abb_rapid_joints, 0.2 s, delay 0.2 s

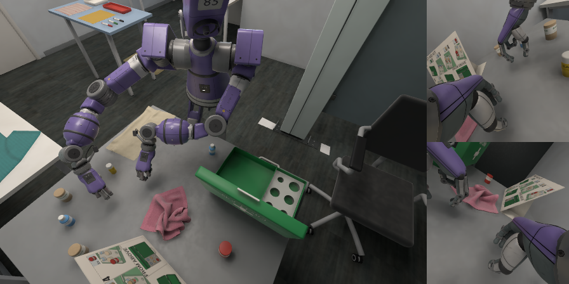R joints 73 54 -59 56 109 -54 -67, 553 -380 808, 0 1 -100, 66 75 0, 36, tips 15 21 124, 24 72 125, 6 73 125, -10 41 66. L joints 73 -15 -86 71 12 -82 79, 437 -228 808, 0 0 -100, -99 13 0, 36, tips 15 -21 125, 23 -73 125, 7 -73 125, -10 -40 66. Torso joints 447. Base. Camera 854 141 1648, -61 -7 -79, -13 99 1
T_ROB_R: MoveAbsJ [72.9,54.2,-59.2,56.2,108.5,-54.0,-66.5], vmax, fine, tool0;
T_ROB_R: g_MoveTo 36.2;
T_ROB_R: Set_thumb [15.2,21.3,124.4];
T_ROB_R: Set_index [24.0,72.2,125.0];
T_ROB_R: Set_middle [6.3,72.6,125.4];
T_ROB_R: Set_ring [-10.3,40.5,65.9];
T_ROB_L: MoveAbsJ [73.5,-14.8,-85.9,70.7,11.8,-81.8,79.2], vmax, fine, tool0;
T_ROB_L: g_MoveTo 36.1;
T_ROB_L: Set_thumb [14.9,-21.4,124.6];
T_ROB_L: Set_index [23.3,-72.5,125.1];
T_ROB_L: Set_middle [6.5,-72.6,124.9];
T_ROB_L: Set_ring [-10.0,-40.4,66.2];
Set_torso [447.3];
Set_base [0.0,0.0,0.0];

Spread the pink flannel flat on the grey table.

T_ROB_R: MoveAbsJ [72.9,54.2,-59.2,56.1,108.6,-54.0,-66.6], vmax, fine, tool0;
T_ROB_R: g_MoveTo 36.4;
T_ROB_R: Set_thumb [15.1,21.1,124.6];
T_ROB_R: Set_index [23.7,72.3,125.0];
T_ROB_R: Set_middle [6.2,72.1,125.4];
T_ROB_R: Set_ring [-10.3,40.5,66.0];
T_ROB_L: Set_thumb [14.8,-21.5,124.5];
T_ROB_L: Set_index [23.8,-72.7,125.9];
T_ROB_L: Set_middle [5.6,-72.8,125.8];
T_ROB_L: Set_ring [-10.0,-40.2,65.4];
Set_base [0.0,0.1,0.7];
